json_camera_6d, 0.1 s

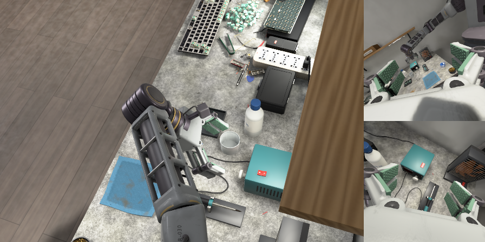R 91 74 964, 74 46 50, -13 82 -56, 112. L -511 -82 892, 84 44 -31, -52 81 -27, 112. Camera 1032, -9 -57 -81
{"right": {"position": [0.091, 0.074, 0.964], "rotation": [0.662, -0.345, -0.666, -0.133, 0.820, -0.557], "gripper": 0.112}, "left": {"position": [-0.511, -0.082, 0.892], "rotation": [-0.135, -0.389, -0.911, -0.524, 0.808, -0.268], "gripper": 0.112}}

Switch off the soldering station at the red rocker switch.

{"right": {"position": [0.088, 0.073, 0.964], "rotation": [0.663, -0.344, -0.665, -0.135, 0.819, -0.558], "gripper": 0.112}, "left": {"position": [-0.511, -0.082, 0.892], "rotation": [-0.135, -0.388, -0.911, -0.524, 0.809, -0.267], "gripper": 0.112}}
